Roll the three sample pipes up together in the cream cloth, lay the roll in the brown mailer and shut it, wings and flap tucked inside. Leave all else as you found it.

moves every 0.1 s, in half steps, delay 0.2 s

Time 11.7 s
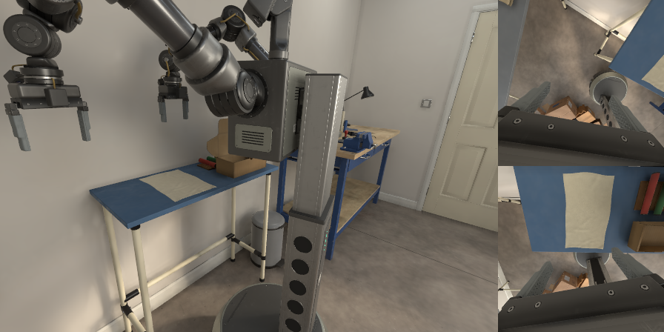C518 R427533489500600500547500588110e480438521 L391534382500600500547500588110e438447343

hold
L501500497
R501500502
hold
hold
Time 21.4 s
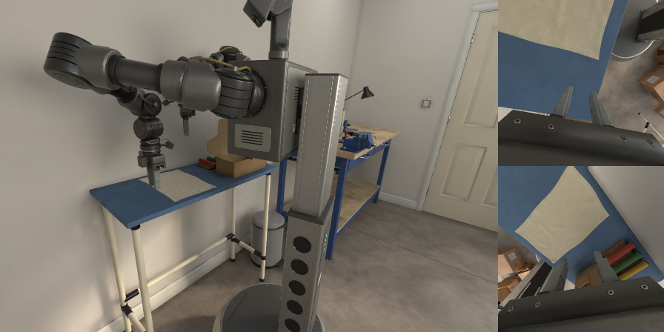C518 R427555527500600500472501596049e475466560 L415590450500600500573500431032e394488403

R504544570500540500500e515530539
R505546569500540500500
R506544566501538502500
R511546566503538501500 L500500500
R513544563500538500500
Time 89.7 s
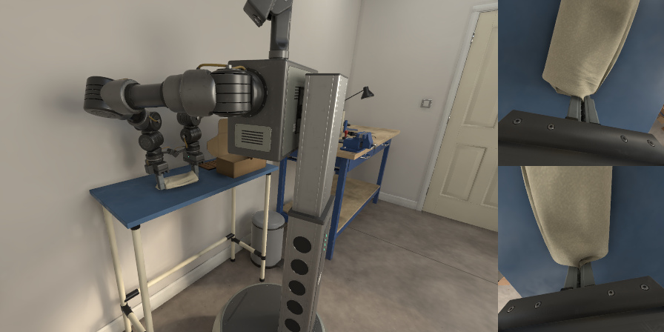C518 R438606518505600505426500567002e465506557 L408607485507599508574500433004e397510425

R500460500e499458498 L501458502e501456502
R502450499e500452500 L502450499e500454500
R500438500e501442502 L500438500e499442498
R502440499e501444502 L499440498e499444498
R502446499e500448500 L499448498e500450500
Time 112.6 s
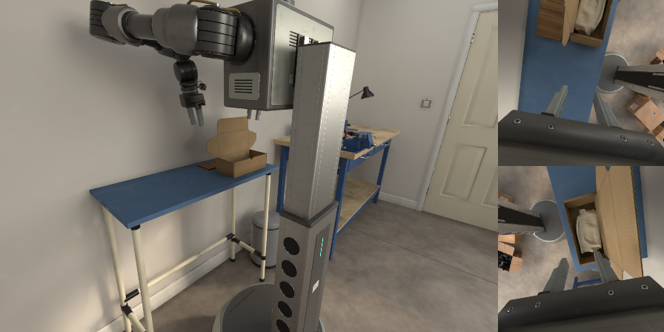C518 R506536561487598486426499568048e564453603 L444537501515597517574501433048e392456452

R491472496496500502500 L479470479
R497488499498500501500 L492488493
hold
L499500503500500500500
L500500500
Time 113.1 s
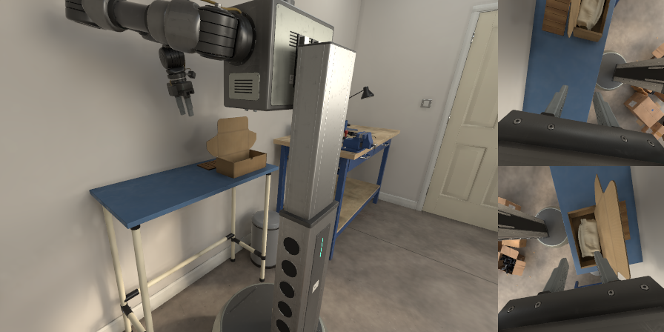C518 R503528560484597482426500567048e566448602 L437528495516597518574500433048e388449437

R499500498
B500500508
B500500523
B500500540
R496500497 L496500497 B500500554
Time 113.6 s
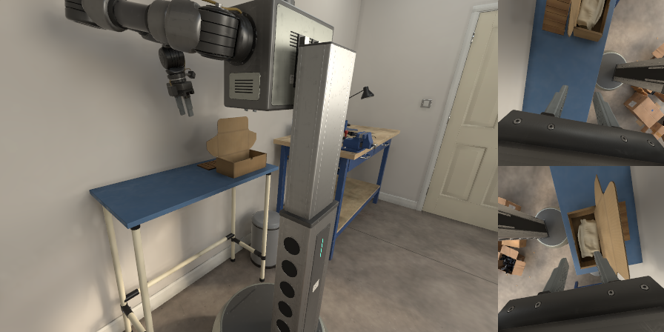C518 R502528559484597482425500566048e566448602 L437528493516597518575500434048e388450436

L495500494 B500500564
R496498496 B500500570
B500500572
B500500570
B500500563
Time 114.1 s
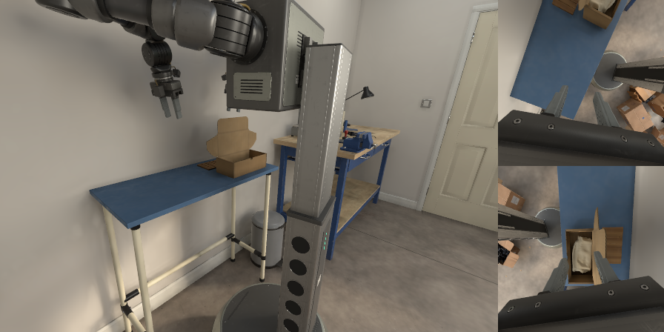C518 R478528550488597479412500548048e535448605 L429528471512597521587500451048e393450407

B500500552
B500500540
B500500524
L502500504 B498500508
R504502504 B489500500
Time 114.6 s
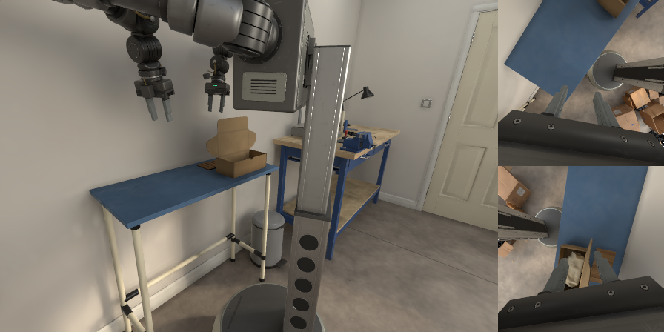C518 R460528537493597477405500530048e501448601 L427528450507597523595500469048e405450377

L503498505 B476500498
R509498500 B462500499
B450500500
B442500500
B438500500
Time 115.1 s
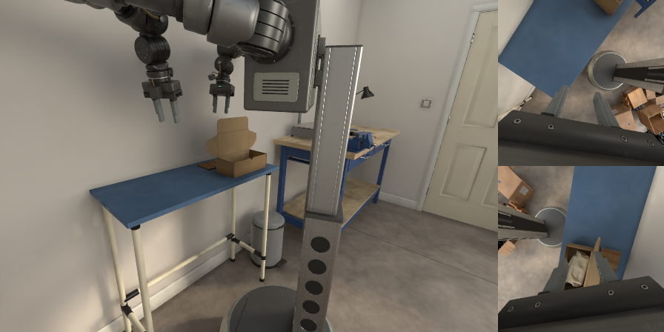C518 R469528534493597477405501530048e508448598 L437528447508597523595500470048e415450373

B439500500
B442500500
B450500500
B461500500
B474500500
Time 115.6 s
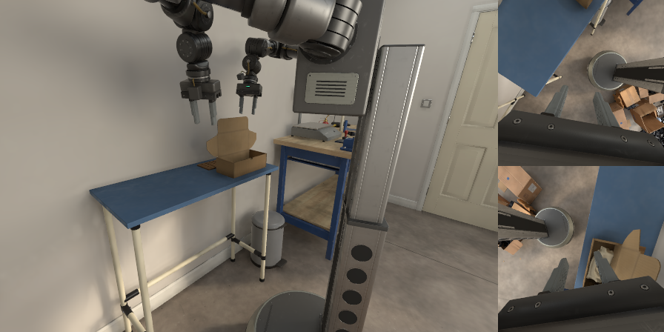C518 R501528524493597477405500530048e538448589 L469528437507597523595500470048e445450364

B488500500
B498500493
B501500479
R494504505 L494504505 B501500461
R507500505 B500500447
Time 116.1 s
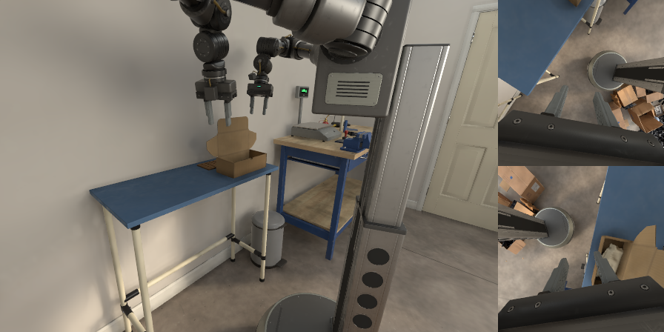C518 R511528521492597477405500531048e550448586 L477528435507597523595501469048e456449361

L511496504 B500500436
B499500430
B500500428
L496502500 B500500431
B500500438
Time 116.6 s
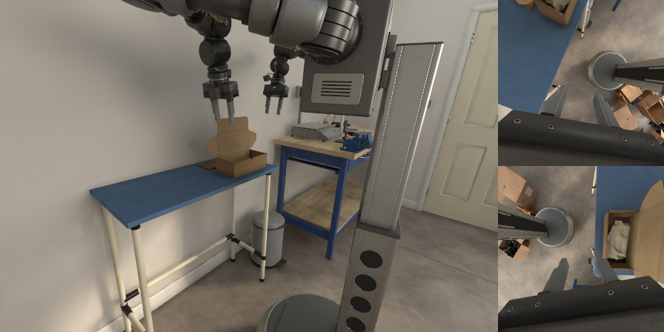C518 R532528536488597479414500551048e581448589 L481528459512597521586500449048e444450387

L499500498 B500500449
B500500463
B500500480
R496498497 L498500496
hold
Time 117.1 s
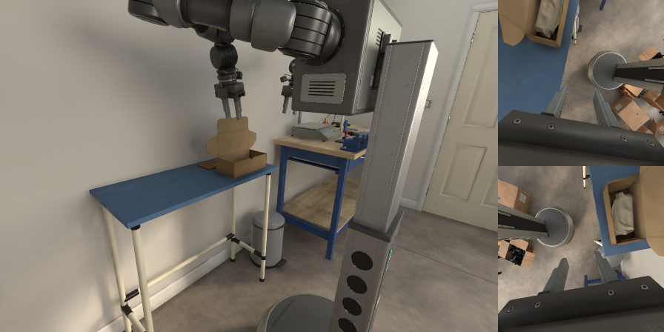C518 R552528544484597482425500566048e613448587 L487528478516597518575500434048e438450418

L494502496
hold
hold
hold
R493506513500500500488 L495504512500500500488
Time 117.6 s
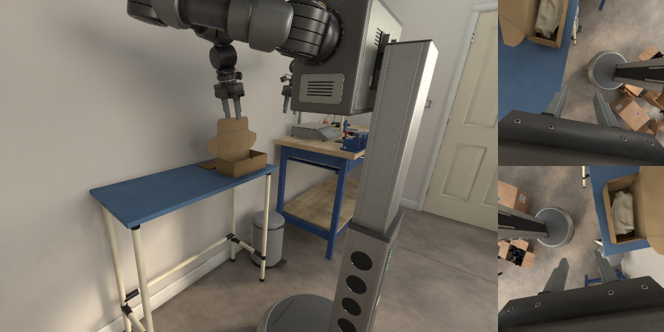C518 R551528544484597482425500566048e614448586 L486528478516597518575500434048e438450419

R479512526 L484512526
R464522549 L471522548
R452530569 L462530571
R445536583 L456534587
R442538589e465516502 L454538592
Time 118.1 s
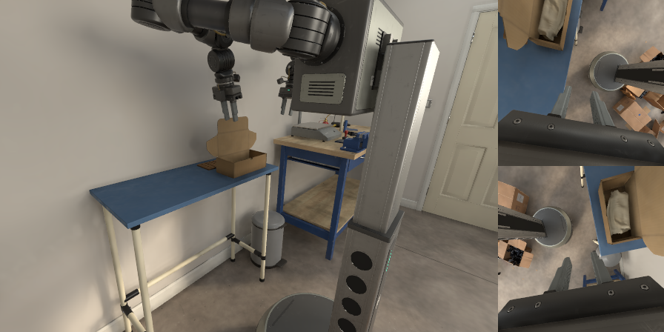C518 R547531551484597482425500566036e613450587 L483531485516597518575500434036e438452422

R440540590 L450538592
R439538589 L449538590e525518563
R438538587 L449536590
R439536589 L452538591
R439538589 L452538591
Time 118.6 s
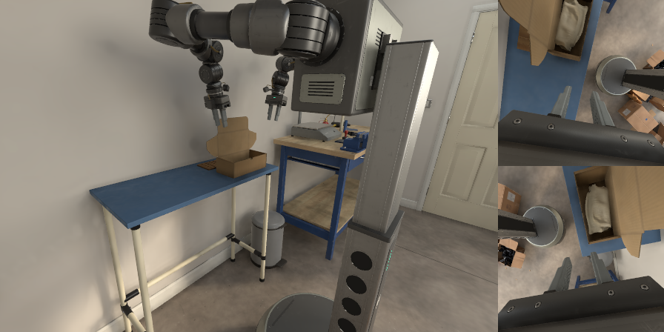C518 R532541573485597481425501566036e603455587 L470541508517597518575499433036e442459436

R440540590 L453538593
R440538586 L454536588
R445534577 L457532580
R457524557 L467524559
R472514538 L479514539
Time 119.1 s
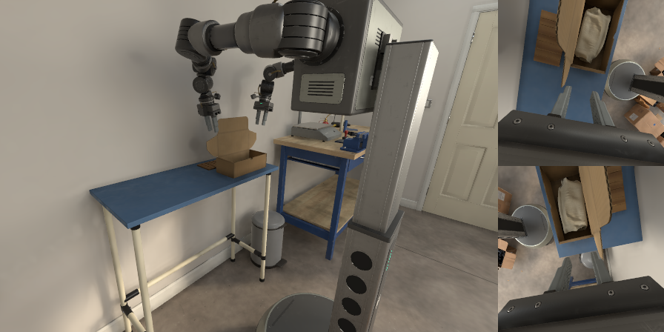C518 R517551596485597481425501566036e583462583 L458551531517597518575499433036e455465457

R487506518 L492506520
hold
L500498500
hold
hold
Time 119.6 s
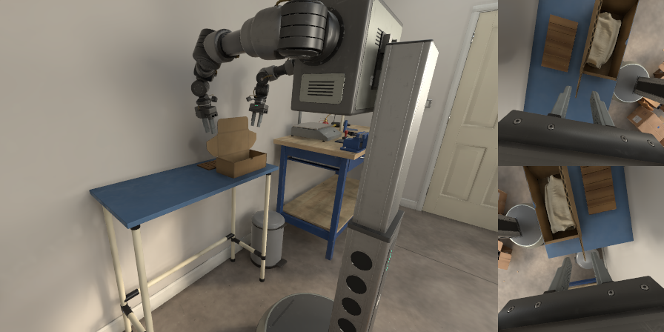C518 R512553603484597482425500566036e570466578 L454553538516597518575500434036e466470469

hold
R499508498 L498508501
R497518495 L499518503
R493532490501502502500 L502532504498502501500
R490540489 L501540506
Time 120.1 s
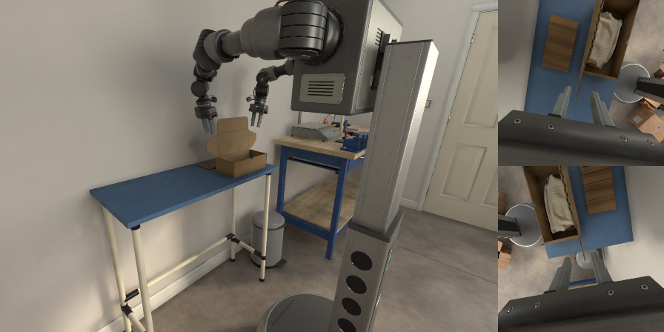C518 R511555602484597482425500566036e570466578 L454554538516597518575500434036e466470469

R490544489498502501500 L504546509
R491542491 L504542509
R494532492 L505534506
R497522495 L504522503
R498510496
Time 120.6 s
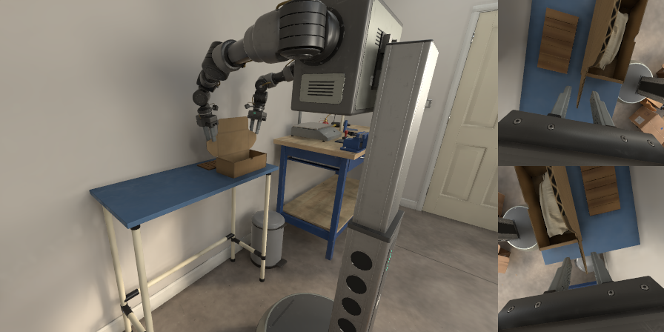C518 R509565600483597481426500567036e568473577 L455565540516597517574500433036e473478473

hold
L500500500
hold
hold
R500500500500500500464 L502500499500500500464
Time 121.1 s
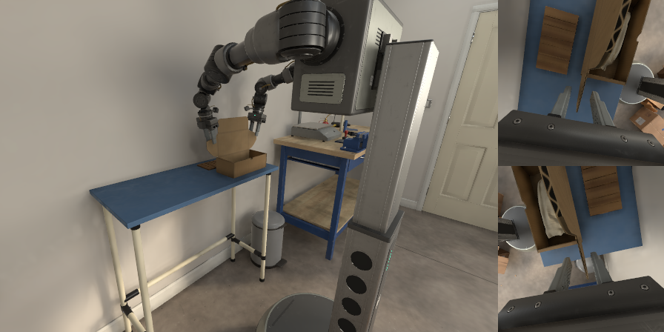C518 R509567599483597482426500567036e567475576 L455567540516597518574500433036e475481474

hold
hold
hold
hold
hold
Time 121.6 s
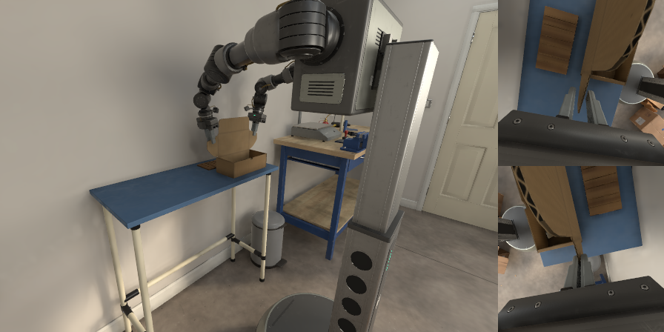C518 R509567600483597482426500567002e567475576 L455567540516597517574500433014e475481474

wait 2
R502500499500504500500 L502500499500496500500
R503500496500512500500 L503500496500488500500
R506498495500522500500e530492516 L504502496500478500500
R507498492500530500500 L508502494501470497500
R508498489500536500500 L510500493501464497500
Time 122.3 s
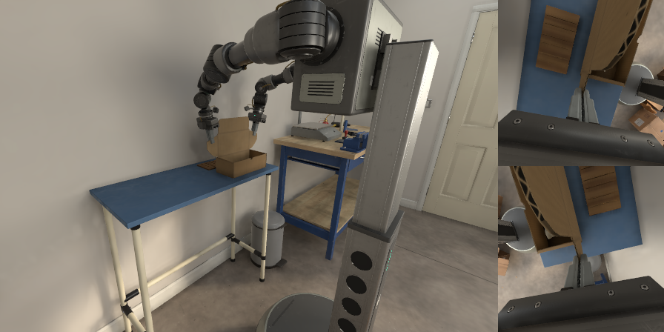C518 R509567599483597483429500570002e569475577 L455567540515597518577500436002e474480473

R508500489500540500500 L512500492502462499500
R505500488498540501500 L513500494502460499500
R505498488498540501500 L513500494501460497500
R505498488498540501500 L512500496501460497500e483506484
R504500487500540500500 L513500498501460497500e487502484
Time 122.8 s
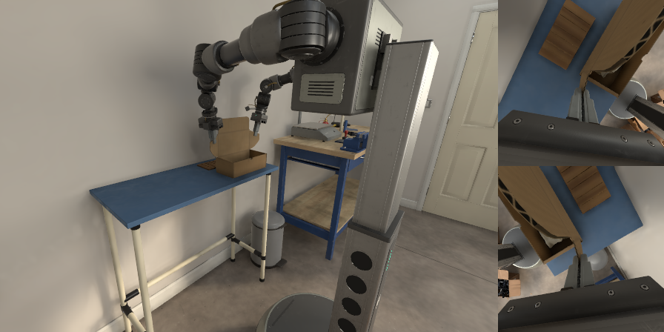C518 R511567597478597489453499588002e579476582 L458567538508597522593501462002e464480466

R504500487500540500500 L513500498502460499500
R503500487500538500500 L514500497502462499500
R502498486500538500500 L513500498502460499500
R502498486500540500500 L513500500501460497500
R500498487498540501500e501502502 L513500503499460498500
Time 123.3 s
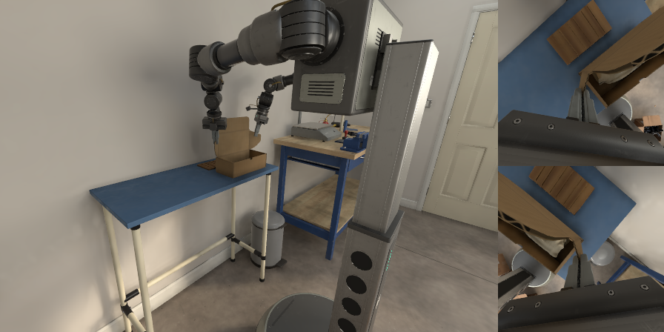C518 R512567594475597498487499599002e585478584 L461567538500597524600501496002e461482463

R498500487498540501500 L514500502500460500500
R497498486500538500500 L514500502500462500500
R497498486500538500500 L513500503500462500500
R497500486500538500500 L513500504502462499500
R496500487501540502500 L513500504503462501500
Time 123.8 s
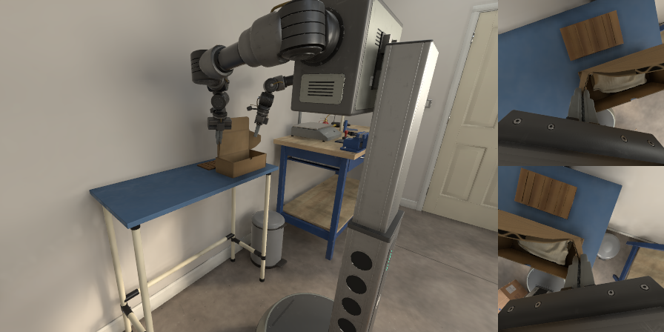C518 R512567591476597506522499598002e586479584 L464567538492597523595500532002e463485464

R497502486502538504500 L515502504504462503500
R498502483504538507500 L516504501507462505500
R502504481508536512500 L518506500511464508500
R504506480510532515500 L519508497514468511500e503518496
R506510481514526520500 L520510495519474515500e498518492
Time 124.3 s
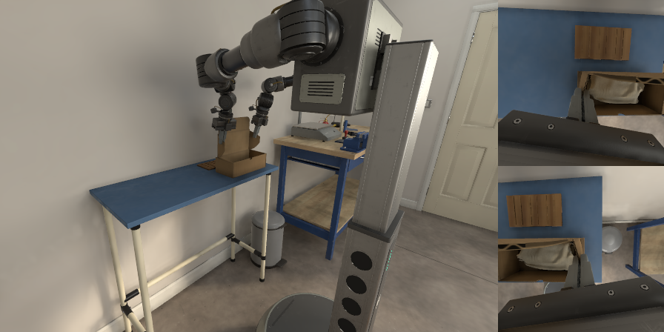C518 R511567587477596516554499584002e585482583 L468567539483596521579501562002e467487467

R511514481517520525500 L520514490523480520500
R515516481521512528500 L519518488525488523500
R516520483522504527500e547536504 L520520486526496525500
R514522484524498526500e550534502 L517522485525500528500e497554477
R515522486524496526500e554536500 L515522486525504528500e502568468
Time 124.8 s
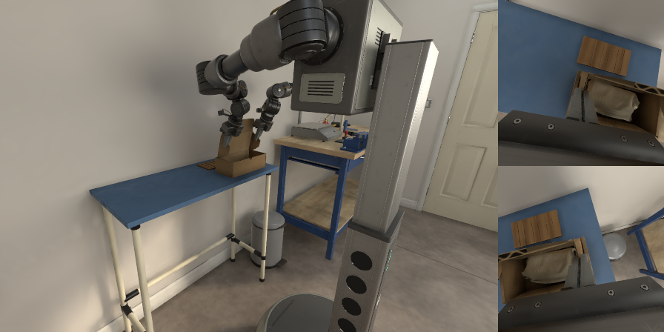C518 R513570583464587535570501571002e592489584 L472570538463587532564499577002e467494465

R513522487523496524500e548532498 L512520487522504527500e503562470
R510518488518496518500e533522499 L509518491517504521500e502542477
R508512494513498512500e517512498 L506512495512502514500e500522487
R504506498
R500502500503498501500 L501502497
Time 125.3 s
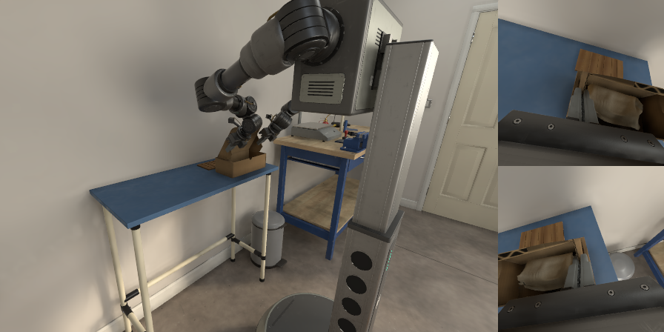C518 R516575580446568550569501572002e603497584 L476575535446569549566498575002e467507459

R500500500
hold
L500500500500500500530
hold
hold
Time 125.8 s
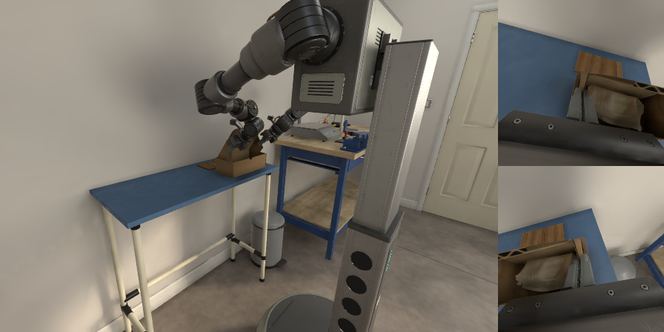C518 R517576579444565551568501573002e604498584 L476576534444566550566499575002e467508458

hold
hold
hold
L499498498
L506492495
L514484488e504528487
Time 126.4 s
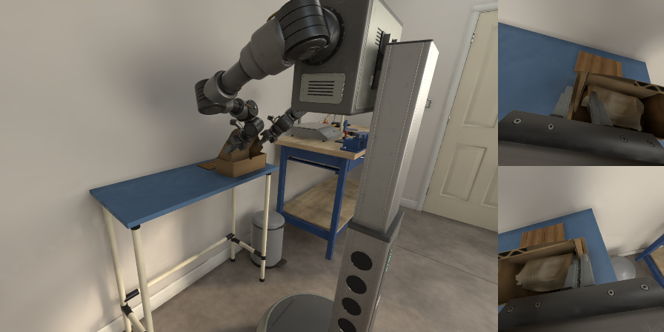C518 R517576579444565551568501573002e604498584 L476576534444566550566499575032e467508458

L523474479501504502500e510550470
L525468474502506504500e511562463
L517468480504516507500e487520469
L506474490505524511500e456458484
L499478498507532514500e433402500
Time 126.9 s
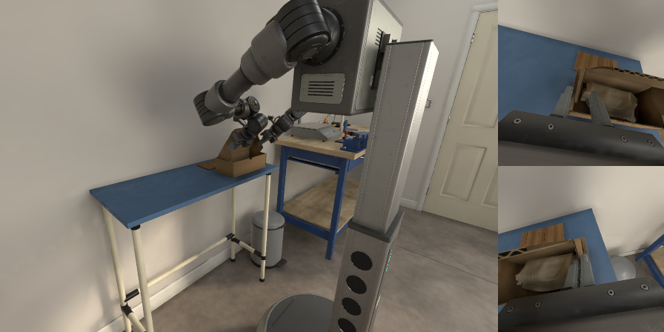C518 R517576579444565551568501573002e604498584 L481570530445565553569499573032e469517453

L497484499507536514500e437368513
L497488499507538514500e456352529
L495486498507538514500e485350541
L495488498505532511500e509378545
L495490498504524509500e521408543
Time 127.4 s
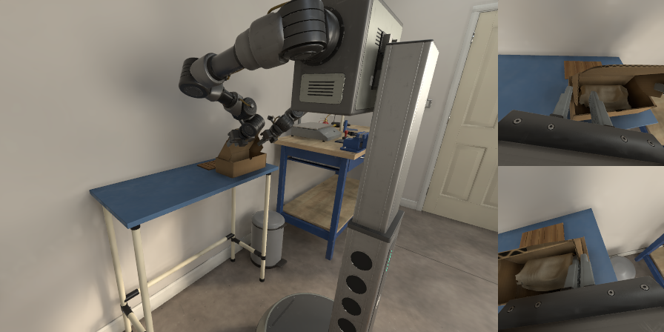C518 R517576579444565552568500573002e604498584 L481566529456554571587505550032e457493454

L497494499504520507500e510458515
L497492499504522507500e472516467
L495490498506526508500e451550433
L492484497510532511500e454552431
L493480499512536514500e464538442
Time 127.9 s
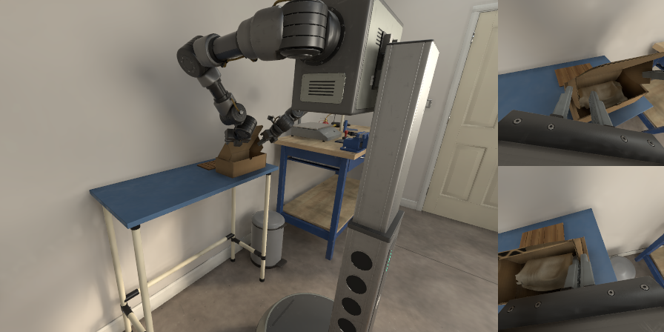C518 R517576579444565551568500573002e604498583 L480563529468549581595511530032e456477458

L496482502513536516500e471528447
L498484501510536515500e470520445
L497482499510536515500e470516441
L496484497510538515500e470518437
L496484497510538515500e475514441
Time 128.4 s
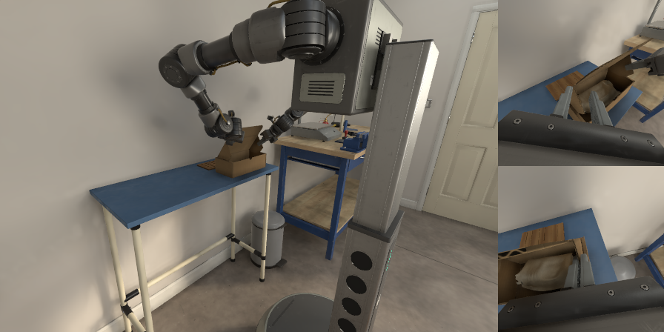C518 R517576579444565551568500573002e604498583 L479559529490539592597522501032e447485443

L496484497510536515500e479508450
L499484498510536515500e482508451
L501484497508536516500e486506458
L499482498508538516500e487504462
L499482498511538517500e490504467
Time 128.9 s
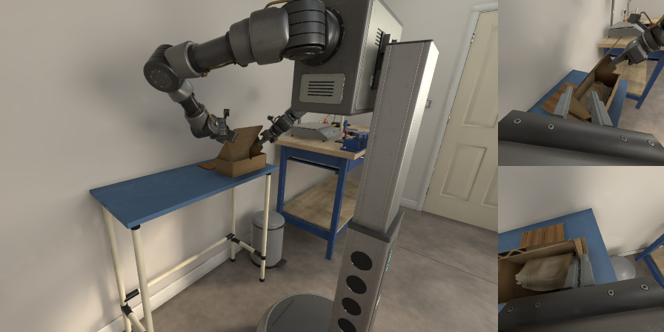C518 R517576579444565551568500573002e604498584 L478555528516531594589537473032e441488429

L502482499510536515500e494506474
L504482500508536516500e496504482
L506484504508534516500e498504492
L513490512507528514500e503502510
L518496522504520509500
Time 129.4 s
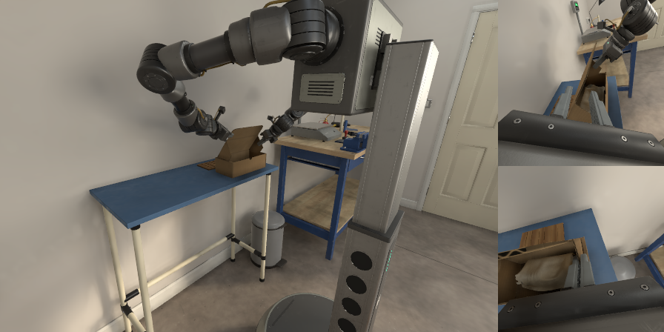C518 R517576579444565551568500573002e604498584 L478550528541528587570552450032e439489421

L524504535503512505500
L526510538
L523512533
L514508524
L508504512
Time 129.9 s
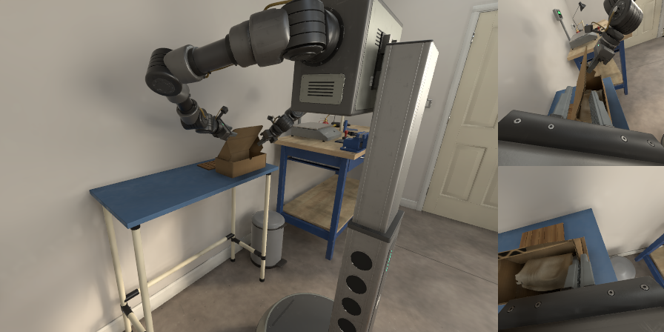C518 R517576579444565551568500573002e604498584 L483551535550528582559557444032e441491428

hold
L500500500
hold
hold
R500500500500500500540 L500500500500500500468
R500500500500500500540
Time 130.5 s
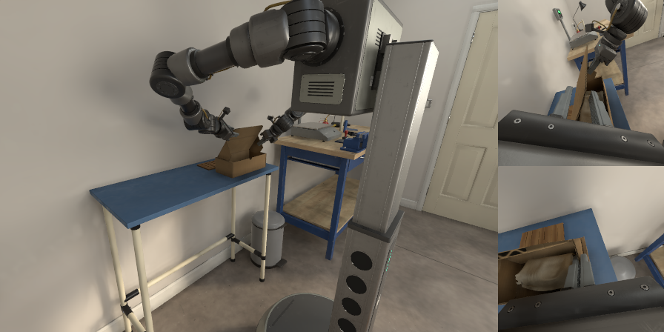C518 R517576579444565551568500573002e604498584 L485552538550528582560557444032e443493431

R500500500498500501540
R500500500498500501540
R500498500500502500540
R500500500500502500540
R500500500500500500534
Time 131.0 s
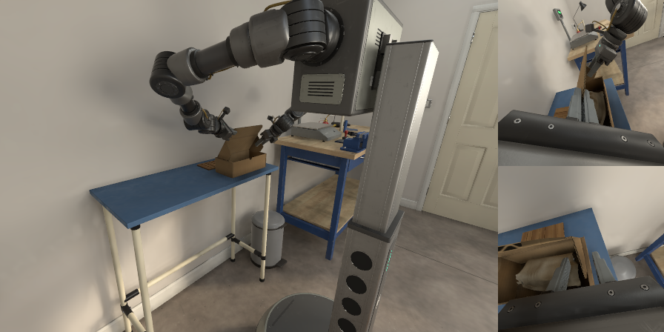C518 R517576579444566551568501573049e604498584 L484552538550528582560558444003e443493431

R500500500
hold
hold
R503496496
R509490491
R517480485
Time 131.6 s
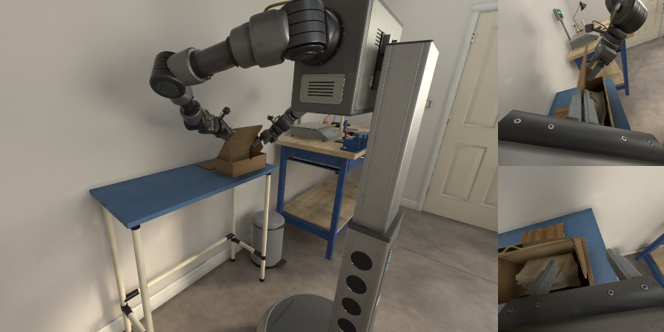C518 R517576579445566551568501573090e604498584 L485552538550528582560558444002e443493430

R524470477500498500500
R523472479502490499500e524478508
R516484487501480497500e525470510
R507498496499472494500
R502506504501466493500
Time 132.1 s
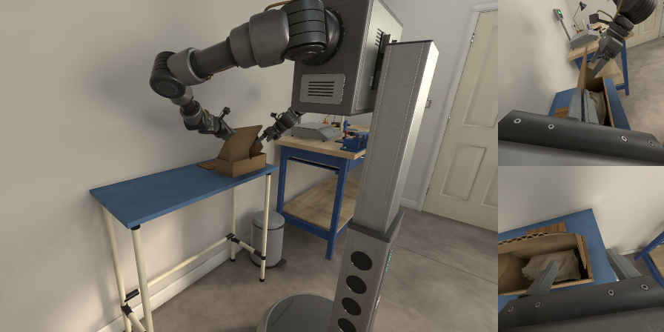C518 R521571575443566550566500575090e609496585 L485552538550528582560558444002e443493431

R499510507501462493500
R497512508501462493500
R497512508501462493500
R497512508500462491500e509478504
R499512507500462491500e503474505
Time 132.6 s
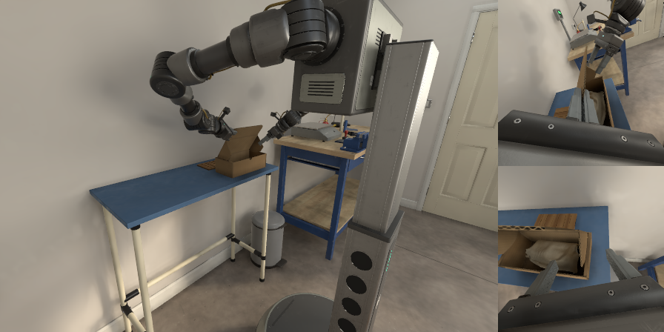C518 R522572576435569532541497591090e615490586 L485552538550528582560558444002e443493430

R498510510500462491500
R500512509501462493500
R500512509503462492500
R501512511502462490500
R497508513500464491500
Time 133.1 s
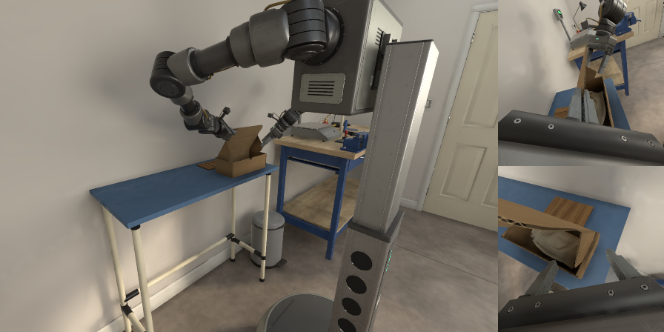C518 R521575578433574510508494599090e616485587 L485552538550528582560558444002e443493431

R497508513500464491500
R497510513502462490500
R499510512502462490500
R498510514502462490500e468498498
R496506515502464490500e459496498
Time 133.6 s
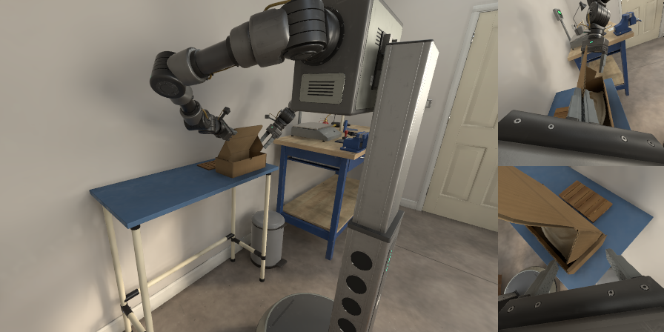C518 R521578581439579489475493596090e612482588 L485552538550528582560558444002e443493431

R496506513502464490500
R494506514502462490500
R492506515501462488500e436500489
R490506512501466488500e436506488
R487512506500472491500e438510484
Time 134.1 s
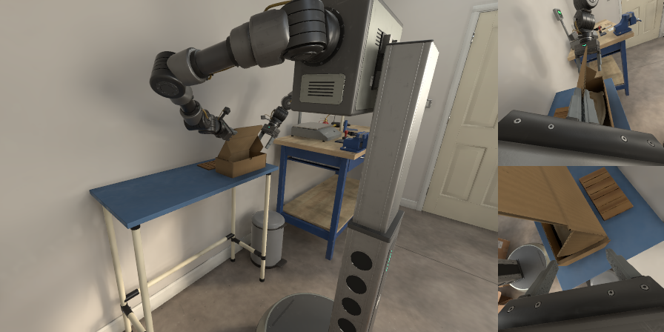C518 R520580585453584472443496582090e600480587 L485552538550528582560558444002e443493430

R486524498502480495500e447516484
R485532492501490497500e461518484
R490534489e475526490
R495530494e485522492
R498524496e493518495
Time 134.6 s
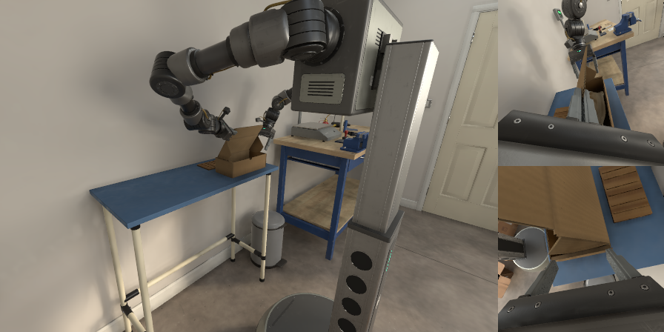C518 R517584586465586463427500568090e586484583 L485552538550528582560557444002e443493431

R500518500
R500516500
hold
hold
L503506496504502504500
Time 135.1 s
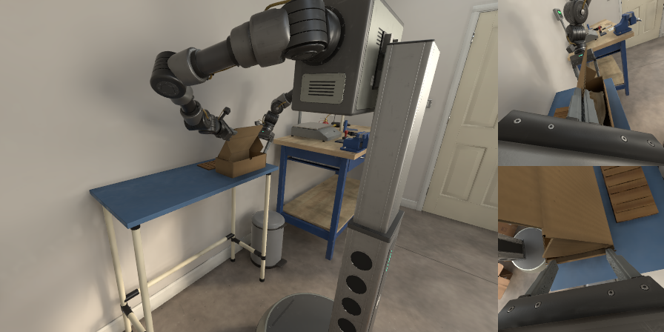C518 R516588585465586463426500568090e584487582 L485552537550528582560558444002e443493431

L508512494510500511500
L514518488518500518500
L517522485523500524500e505536484
L519528484528500529500e508544480
L517528485528500529500e512546483
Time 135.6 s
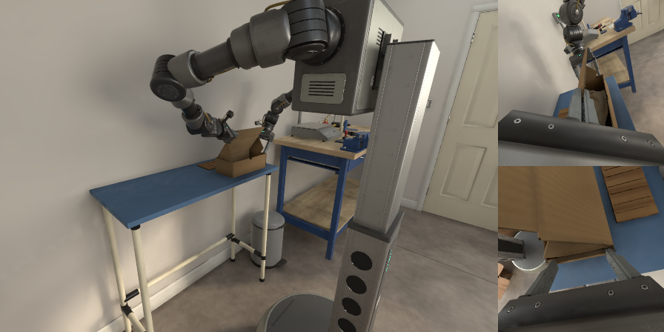C518 R516588585465586462426500568090e584487582 L487554535547525585554568450002e443495430

L515530486528500529500e514548484
L516530487528500529500e517556480
L513532489528500529500e520556481
L511532490528502529500
L509532491529502530500
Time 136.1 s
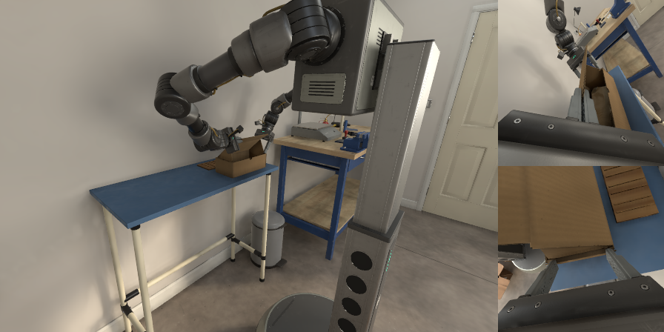C518 R516588585465586462426500568090e584487582 L492561531541516590534589469002e446507425

L510532493529500530500
L508534494529500530500
L507534496528500529500
L504530498528500529500
L501524502528500529500
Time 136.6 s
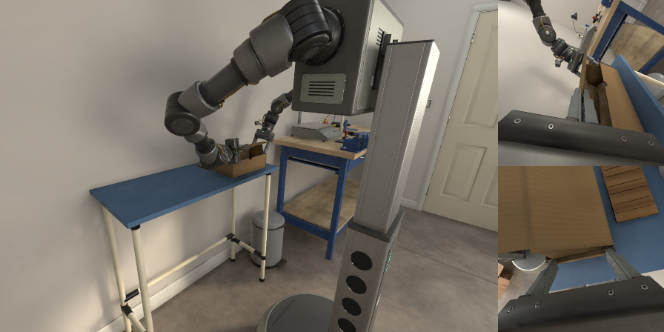C518 R516588585465586462427500568090e584487582 L495569528539505592509599491003e452519423

L496514506529500530500
L492508511529500530500
L488504513529500530500
L487502515528500529500
L487502515528498529500
